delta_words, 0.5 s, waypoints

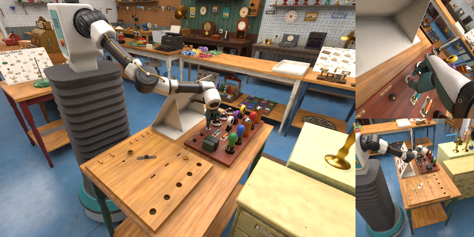R 187 559 875, -1 100 -6, 32 5 95, 8, tips 18 30 124, 16 61 126, 7 45 69, -10 42 62, -21 40 56. Base. Camera 597, 1 51 86, 100 -1 0

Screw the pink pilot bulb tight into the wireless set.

R right 0 close 6t486505500i513496499m500500500l501500499 B500500500
